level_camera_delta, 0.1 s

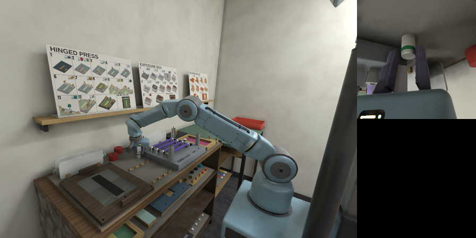R -225 404 873, -3 97 26, -100 0 -10, 28. Base. Camera 1254, 1 21 98, 100 -6 0

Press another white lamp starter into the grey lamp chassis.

R502506502
